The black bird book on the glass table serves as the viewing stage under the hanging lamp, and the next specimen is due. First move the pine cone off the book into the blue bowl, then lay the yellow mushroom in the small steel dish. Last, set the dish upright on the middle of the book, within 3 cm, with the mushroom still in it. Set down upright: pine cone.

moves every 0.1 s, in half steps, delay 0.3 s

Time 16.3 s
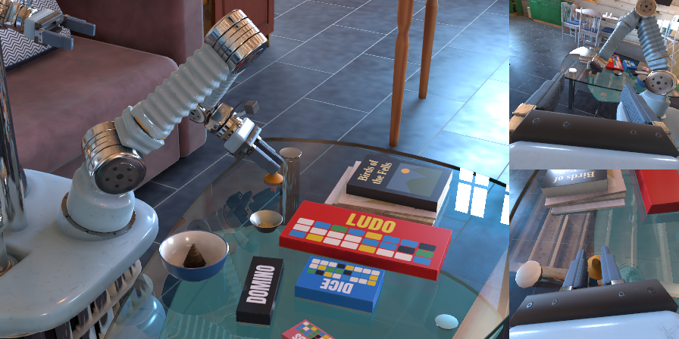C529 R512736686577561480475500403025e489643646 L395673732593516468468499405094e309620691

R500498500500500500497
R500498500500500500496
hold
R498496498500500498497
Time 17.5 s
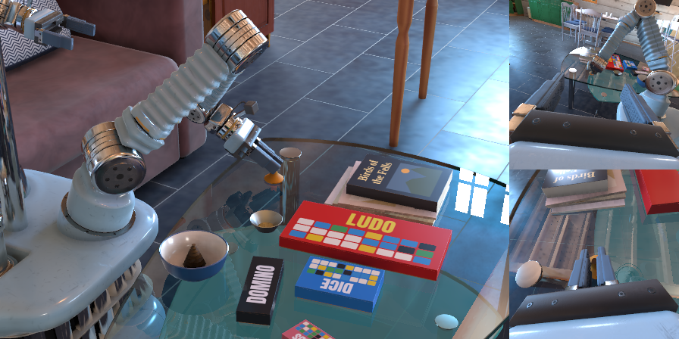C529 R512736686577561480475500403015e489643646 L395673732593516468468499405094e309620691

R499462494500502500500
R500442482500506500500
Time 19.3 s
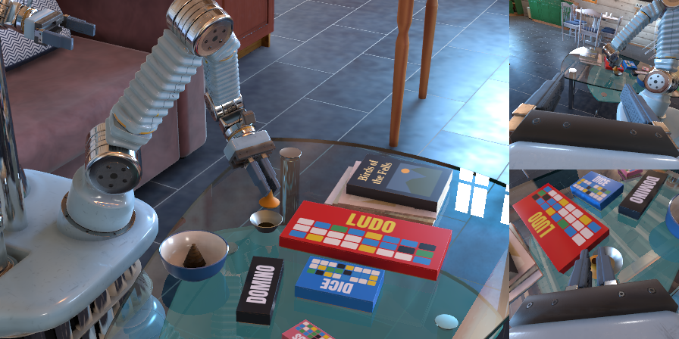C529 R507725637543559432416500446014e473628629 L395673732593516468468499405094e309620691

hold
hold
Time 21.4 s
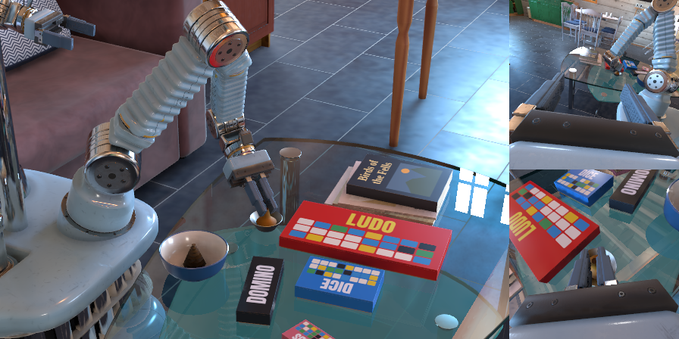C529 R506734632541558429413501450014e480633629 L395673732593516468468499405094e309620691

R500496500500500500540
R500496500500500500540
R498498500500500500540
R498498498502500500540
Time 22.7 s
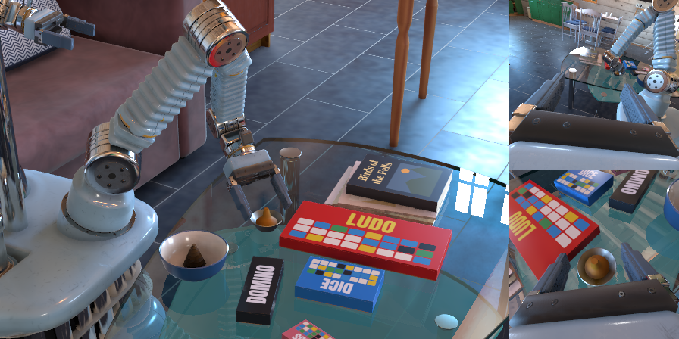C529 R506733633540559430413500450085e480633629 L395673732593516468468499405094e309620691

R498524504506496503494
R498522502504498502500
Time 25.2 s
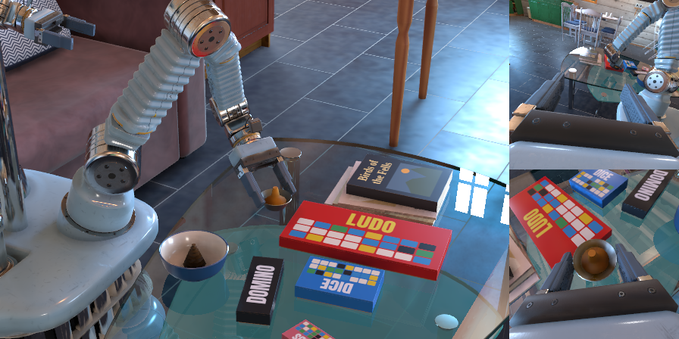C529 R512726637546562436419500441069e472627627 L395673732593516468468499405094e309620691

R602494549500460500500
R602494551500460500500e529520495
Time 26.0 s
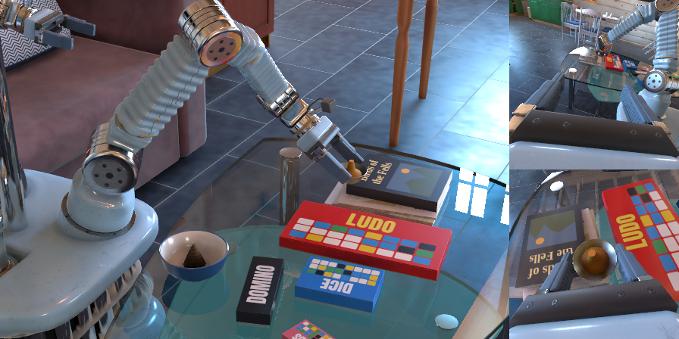C529 R552722656571562467459500409069e478631625 L395673732593516468468499405094e309620691

R584510544502464500500
R565516534502472498500
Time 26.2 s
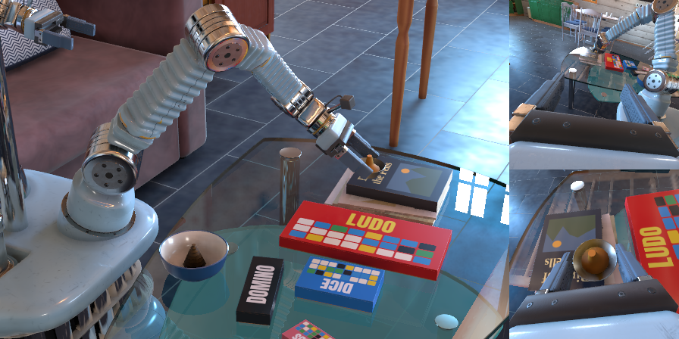C529 R565721662576562480475499403069e481634625 L395673732593516468468499405094e309620691

R538520521502484498500
R515518511500492498500
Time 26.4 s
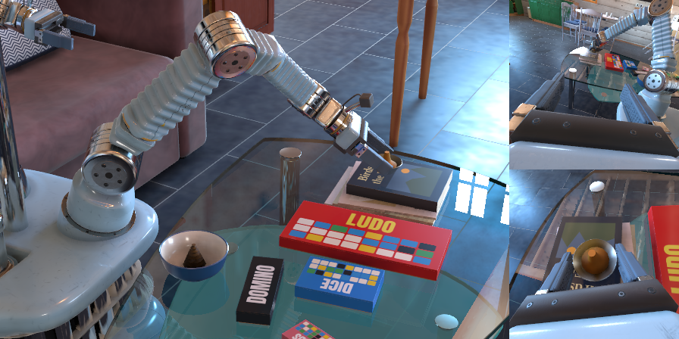C529 R575722667578562491488500401069e485637625 L395673732593516468468499405094e309620691

Re511512493
hold
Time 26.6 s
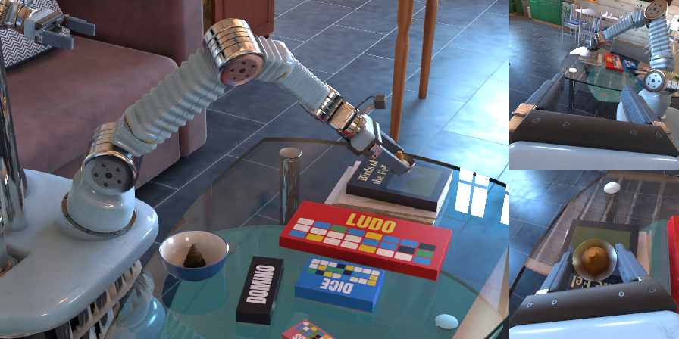C529 R582724670579562498497500400069e488641625 L395673732593516468468499405094e309620691

hold
hold
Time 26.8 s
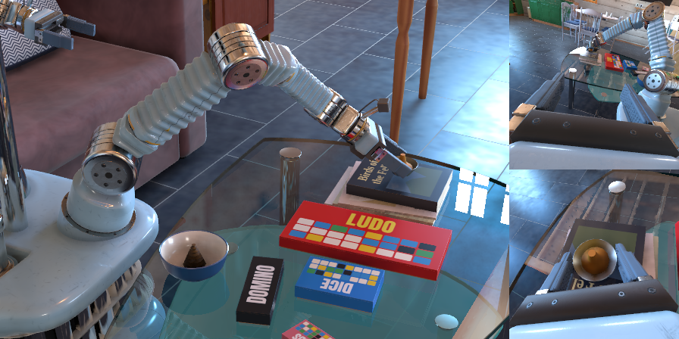C529 R583726671579561499499500400069e490643625 L395673732593516468468499405094e309620691

hold
hold
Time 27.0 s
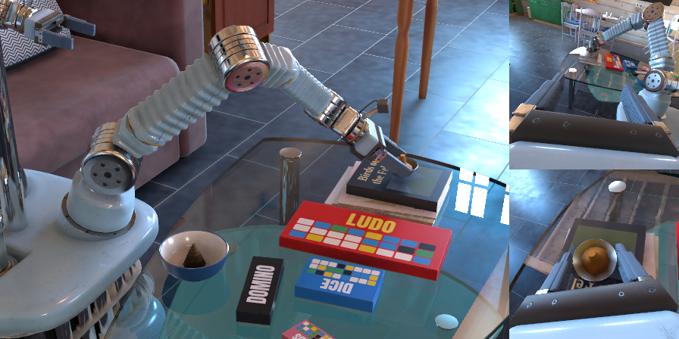C529 R583726671579561499499500400069e491644624 L395673732593516468468499405094e309620691

hold
R498494500
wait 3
R500498500
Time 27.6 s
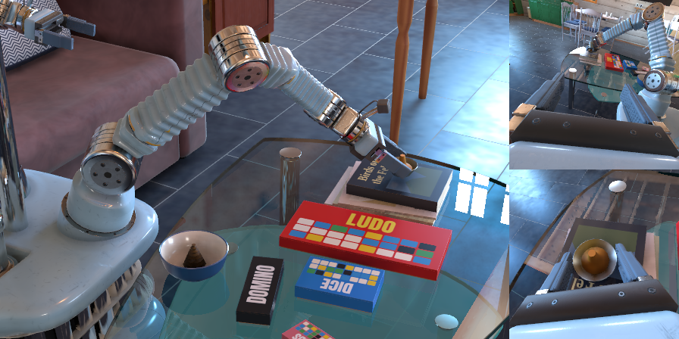C529 R583726671579561499499500400069e491644624 L395673732593516468468499405094e309620691

R500502500
R500506500
R498508500
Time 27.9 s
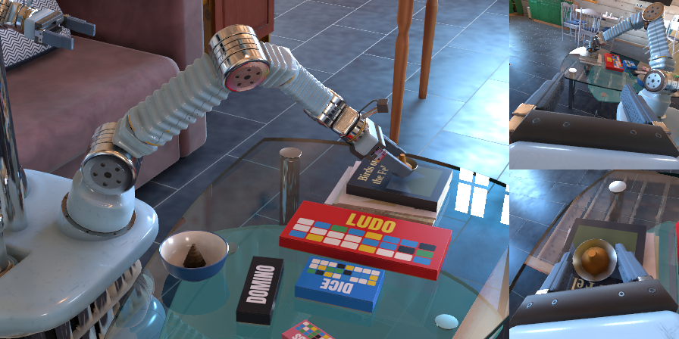C529 R583726671579561499499500400069e491644624 L395673732593516468468499405094e309620691

R498508500
R498508500
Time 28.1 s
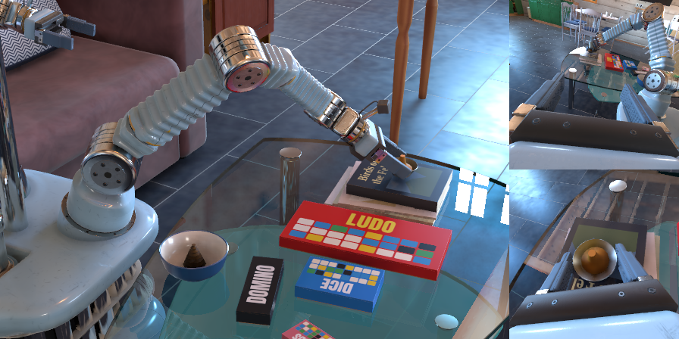C529 R583726672579561499499500400069e491644624 L395673732593516468468499405094e309620691

R498508500500498502500
R498496500500500500500
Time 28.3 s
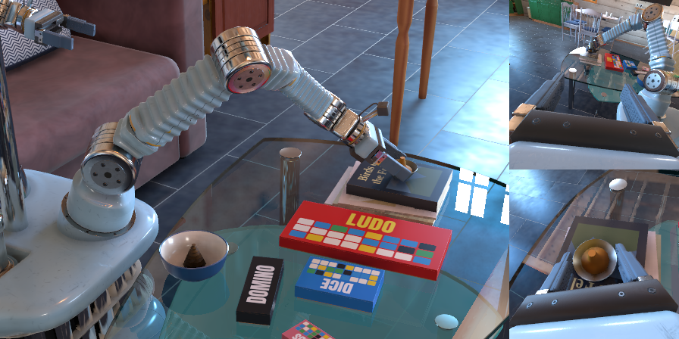C529 R583728672579561499499500400069e492645625 L395673732593516468468499405094e309620691

hold
hold
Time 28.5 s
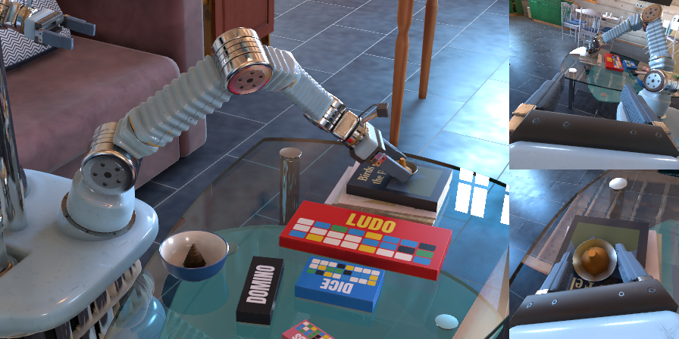C529 R583728672579561499499500400069e492645625 L395673732593516468468499405094e309620691

hold
hold
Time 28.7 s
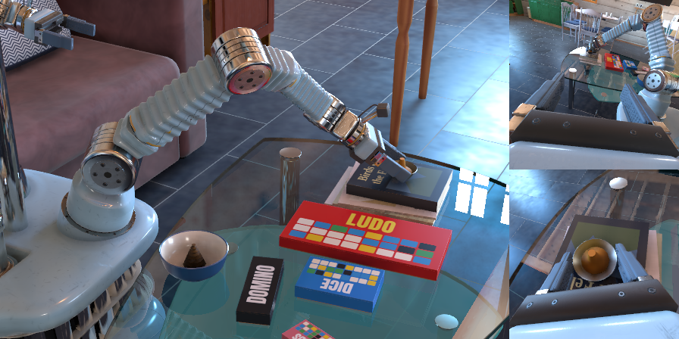C529 R583728672579561499499500400069e492645625 L395673732593516468468499405094e309620691

hold
R500496498500500502514
hold
R498496500
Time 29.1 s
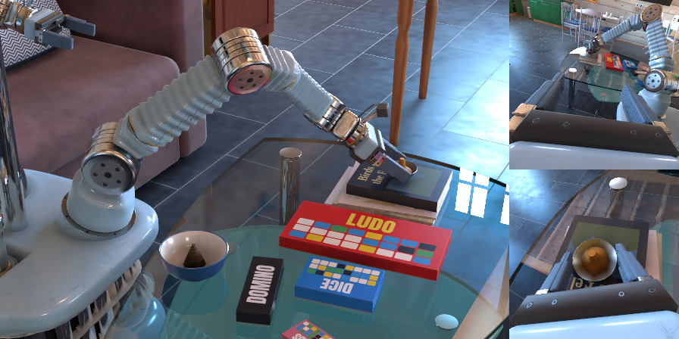C529 R583729672579561499499500400069e492645625 L395673732593516468468499405094e309620691

hold
hold
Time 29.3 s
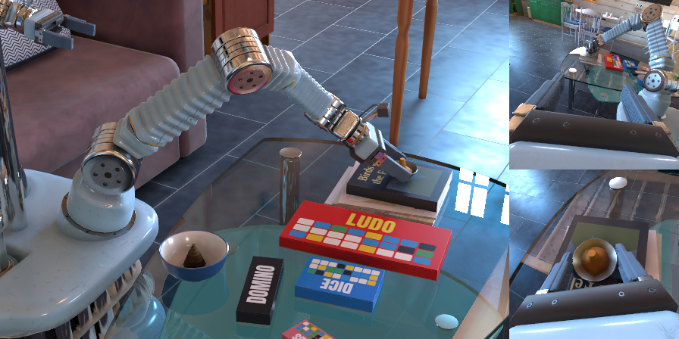C529 R583729672579562499499500400069e492645625 L395673732593516468468499405094e309620691

hold
R498492500502498500511
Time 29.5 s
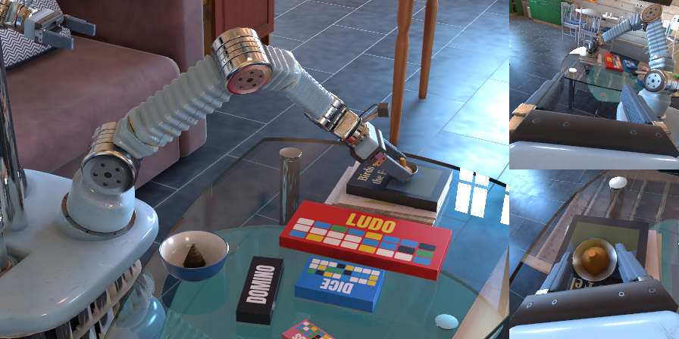C529 R583729672579562499499500400069e492645625 L395673732593516468468499405094e309620691

R496486500
R492474499500500500500
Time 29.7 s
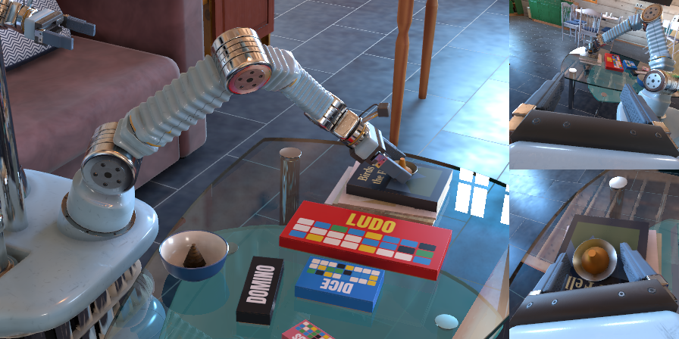C529 R583729672579562499499500400083e492645625 L395673732593516468468499405094e309620691

R486456499
R478440500
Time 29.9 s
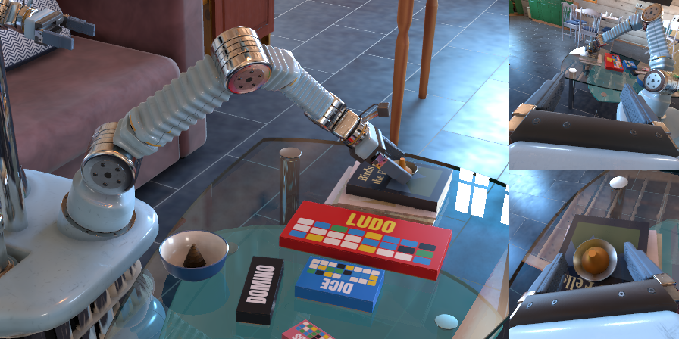C529 R583728672578562500500501400094e492645625 L395673732593516468468499405094e309620691

R472432500
R468430499
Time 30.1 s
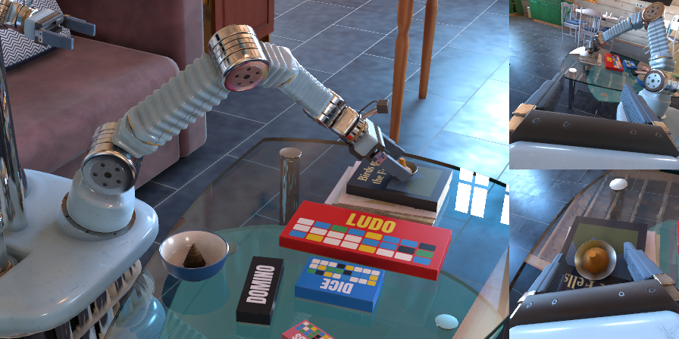C529 R582725672578562500500500400094e491643624 L395673732593516468468499405094e309620691

R466434499
R470444499
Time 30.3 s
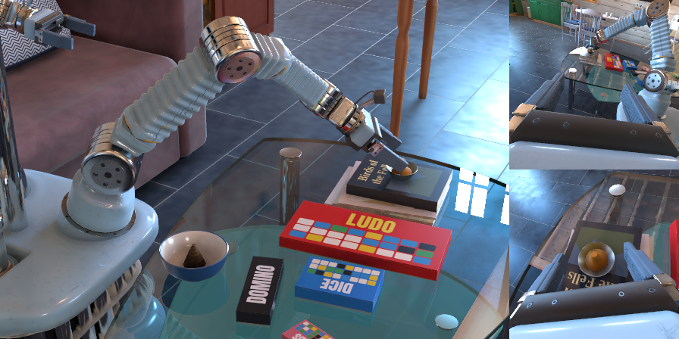C529 R579719672579562500500500400094e487639624 L395673732593516468468499405094e309620691

R476458500
R486474499
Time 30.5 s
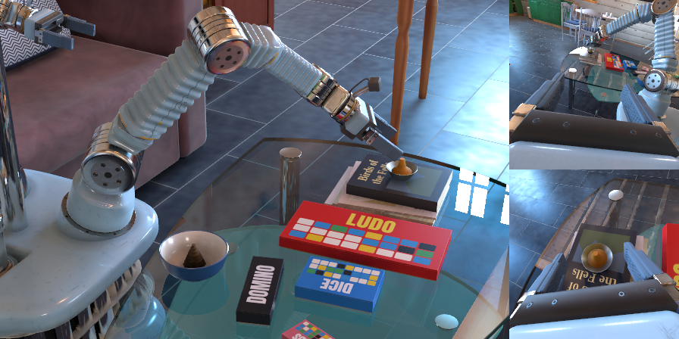C529 R576712672579562500500500400094e482635624 L395673732593516468468499405094e309620691

hold
hold
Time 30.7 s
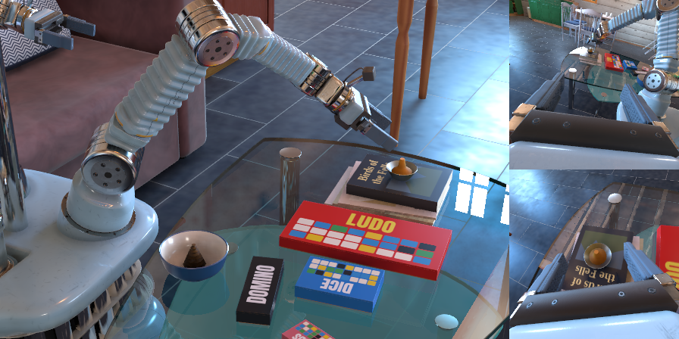C529 R573706672579562500500500400094e477631624 L395673732593516468468499405094e309620691

hold
hold
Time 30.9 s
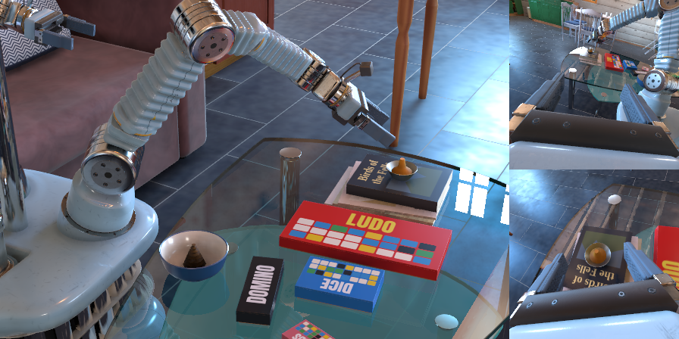C529 R572705672579562500500500400094e474629624 L395673732593516468468499405094e309620691

hold
hold
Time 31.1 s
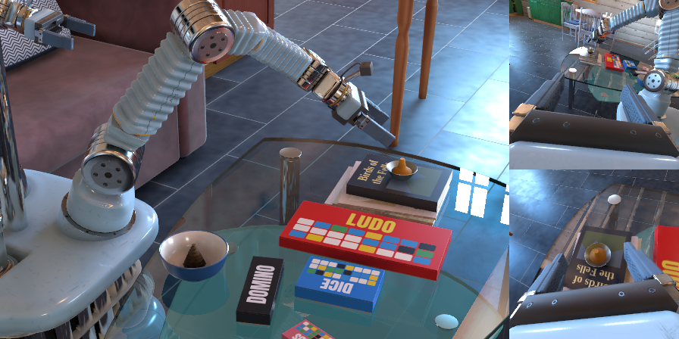C529 R572705672578562500500500400094e474629624 L395673732593516468468499405094e309620691

hold
hold
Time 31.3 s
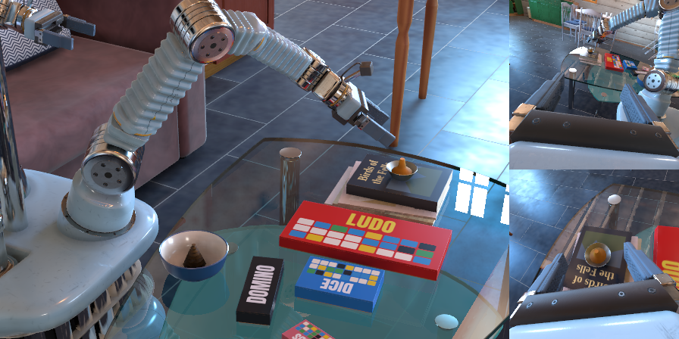C529 R572705672578562500500500400094e474629624 L395673732593516468468499405094e309620691

hold
hold
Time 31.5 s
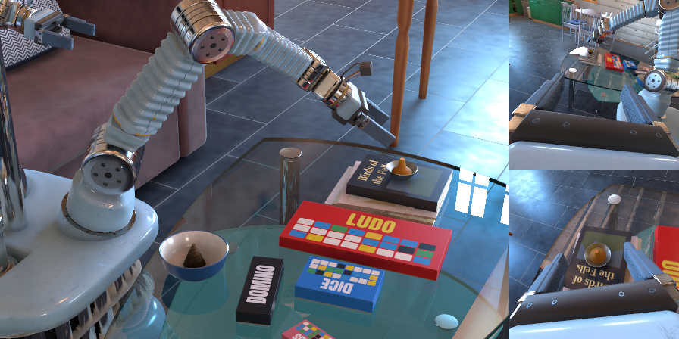C529 R572705672578562500500500400094e474629624 L395673732593516468468499405094e309620691

hold
hold
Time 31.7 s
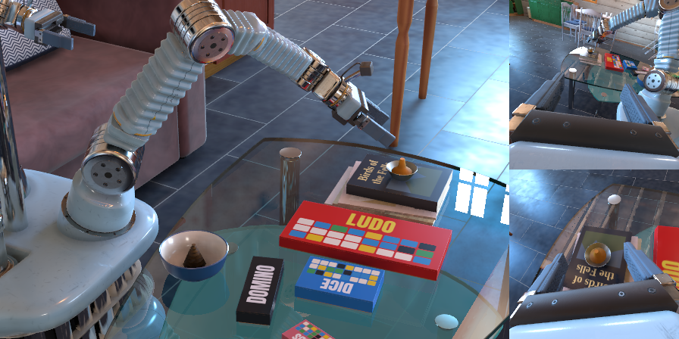C529 R572705672578562500500500400094e474629624 L395673732593516468468499405094e309620691

done
